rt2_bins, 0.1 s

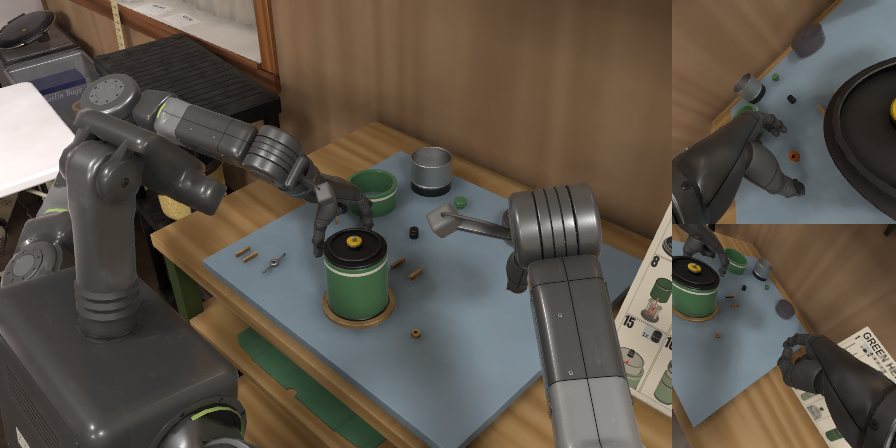R 449 -279 186, -1 0 -100, 88 47 -1, 0, tips 33 78 95, 29 109 121, 5 40 64, -10 38 59, -22 37 54. L 509 113 50, 0 0 -100, -100 8 0, 83, tips 15 3 125, 24 -93 125, 6 -96 125, -10 -40 66, -21 -39 59. Base. Camera -84 -587 745, 52 62 -59, 74 -67 -6

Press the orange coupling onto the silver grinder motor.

0 128 128 128 128 128 128 255 128 128 128 128 128 128 128 128 128 128 128 128 128 128 128 128 128 129 128 128 128 89 128 125 128 128 133 128 128 131 128 128 128 128 128 128 128 128 128 128
